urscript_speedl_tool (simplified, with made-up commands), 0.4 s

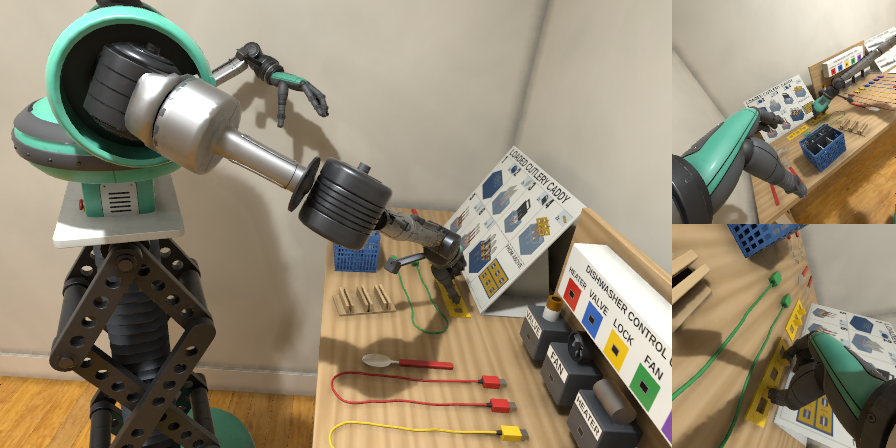R 298 560 868, 49 87 2, -3 0 100, 31, tips 15 15 124, 15 76 125, 6 44 71, -10 40 63, -21 39 57. L -71 276 1192, 25 87 -43, -89 38 25, 96, tips 15 12 123, 21 -106 124, 4 -106 125, -13 -107 122, -28 -104 102. Base. Camera 583, 3 43 90, 100 -7 0

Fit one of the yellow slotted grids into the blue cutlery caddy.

right: speedl(in_tool([-0.031, 0.006, -0.071, -0.01, 0.00, -0.02]), a=5)
right: rq_move(213)
right: set_thumb([0.000, 0.005, -0.003])
right: set_index([0.002, -0.007, -0.003])
right: set_middle([0.000, 0.000, -0.010])
right: set_ring([0.000, 0.000, -0.010])
right: set_little([-0.001, 0.002, -0.009])
left: speedl(in_tool([0.000, 0.000, 0.000, 0.00, 0.00, 0.00]), a=5)
left: rq_move(0)
left: set_thumb([0.000, 0.000, 0.000])
left: set_index([0.000, 0.000, 0.000])
left: set_middle([0.000, 0.000, 0.000])
left: set_ring([0.000, 0.000, 0.000])
left: set_little([0.000, 0.000, 0.000])
set_base([0.000, 0.000, 0.000])
